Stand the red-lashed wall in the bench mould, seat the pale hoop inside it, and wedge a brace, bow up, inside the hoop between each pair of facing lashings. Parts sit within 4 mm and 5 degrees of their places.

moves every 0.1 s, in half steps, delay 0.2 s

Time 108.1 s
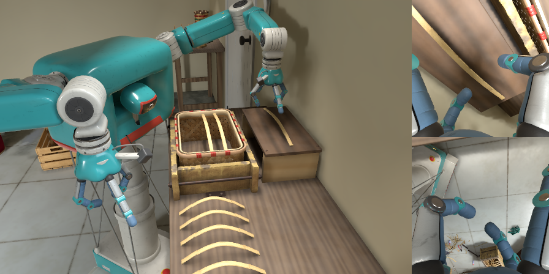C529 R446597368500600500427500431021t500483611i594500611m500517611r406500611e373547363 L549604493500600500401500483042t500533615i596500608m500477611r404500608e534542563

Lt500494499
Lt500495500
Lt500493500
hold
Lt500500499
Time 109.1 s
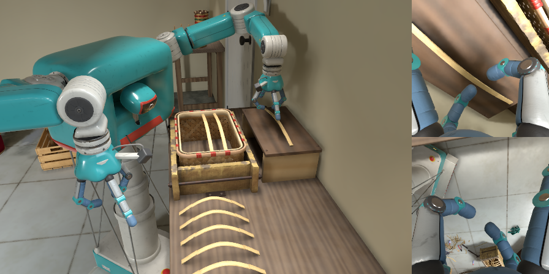C529 R446597368500600500427500431021t500483611i594500611m500517611r406500611e373547363 L550608493500600500401500488021t500518611i597500608m500483611r404500608e534545563

L530534503i501500499e504514491
L512528501i502500498
L499514502500498497500
L497504500
L499498502500500500500
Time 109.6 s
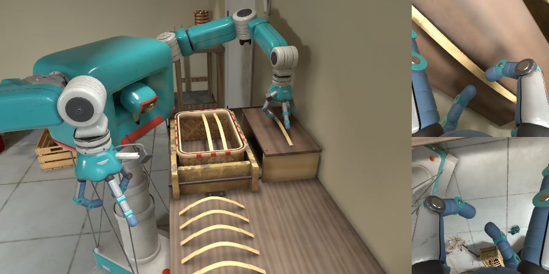C529 R446597368500600500427500431021t500483611i594500611m500517611r406500611e373547363 L558617494500600500401500488021t500517611i595500610m500483611r405500609e536548561

hold
hold
L500500503
L499504504t500496500m500504500r499500499
L499506504t500495500m500505500
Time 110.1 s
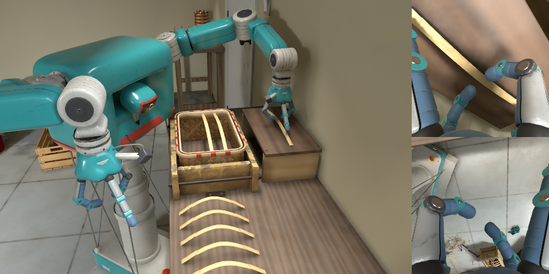C529 R446597368500600500427500431021t500483611i594500611m500517611r406500611e373547363 L558618494500600500401500488021t500517611i595500610m500483611r405500609e536549561

L499504502t500495500m500505500
Lt500495500m500505500
Lt500496500m500505500
Lt500495500m500505500
Lt500499499i501500499m500503498r499500499
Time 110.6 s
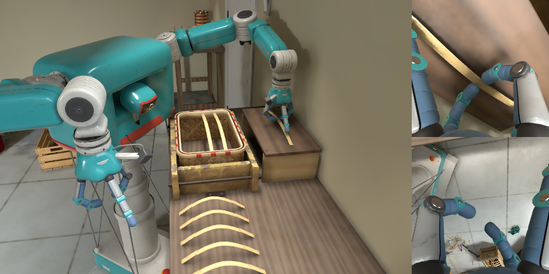C529 R446597368500600500427500431021t500483611i594500611m500517611r406500611e373547363 L558619494500600500401500488008t500510611i595500610m500489612r405500610e536549562

Lt500497497i499500501m500505495r501500501
Li496500503r504500503
Lm500505497
Lt500499500i501500500m500502500r499500500
Lt500501501i502500499m500499501r497500497
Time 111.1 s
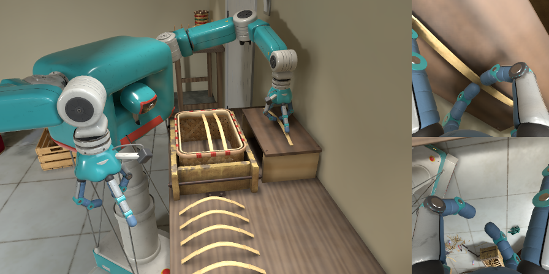C529 R446597368500600500427500431021t500483611i594500611m500517611r406500611e373547363 L558619494500600500401500488006t500509611i591500613m500490611r409500613e536549562

Lt500503501m500497501
Lt500504500i501500499m500496500
Lt500505500m500495500
Lt500506500i502500498m500495500r496500497
Lt500504500i502500498r496500497
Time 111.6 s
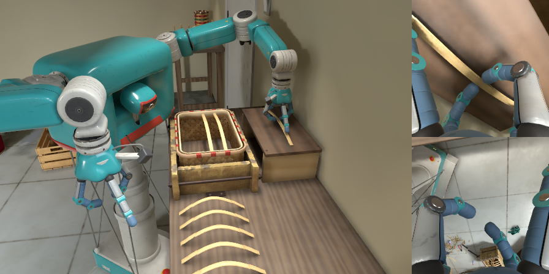C529 R446597368500600500427500431021t500483611i594500611m500517611r406500611e373547363 L558619494500600500401500488014t500513611i593500611m500486611r409500613e536549562

Li502500498m500498500
Lr496500497
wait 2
Lt500495500m500505500
L497498500
L497500500t500495500m500505500
